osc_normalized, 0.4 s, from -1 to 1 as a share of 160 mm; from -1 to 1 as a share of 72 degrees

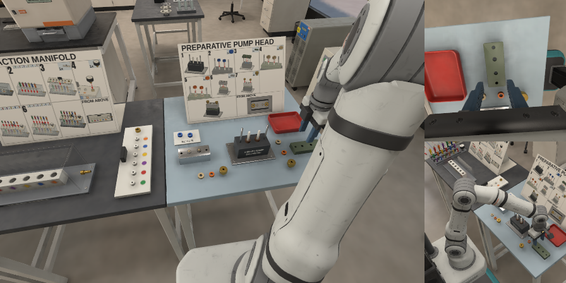R 437 -245 930, 0 -1 -100, -100 -4 0, 42. Camera 2 139 1423, 67 -9 -74, -14 -99 0

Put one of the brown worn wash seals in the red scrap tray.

[0.036, 0.472, 0.307, 0.000, 0.000, 0.000, 0.49]
